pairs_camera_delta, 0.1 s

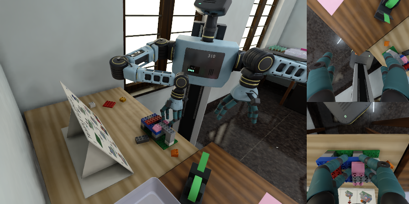R 81 96 881, -22 88 42, 63 46 -63, 23, tips 19 -29 131, 19 10 131, -19 22 130, -19 -21 131. L 314 53 666, -8 84 53, -99 -10 2, 112, tips 19 66 131, 19 -66 131, -19 -66 131, -19 66 131. Base. Camera 624, 8 -84 -53

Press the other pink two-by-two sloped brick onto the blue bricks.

R: position x=-1 y=+4 z=+3 rotation rx=+0.2 ry=+0.0 rz=-0.1 grip=+1 thumb thumb_x=+0 thumb_y=+1 thumb_z=+1 middle middle_x=+0 middle_y=-13 middle_z=-4 ring ring_x=+0 ring_y=+14 ring_z=-4 | L: position x=+0 y=+0 z=+0 rotation rx=+0.0 ry=+0.0 rz=-0.1
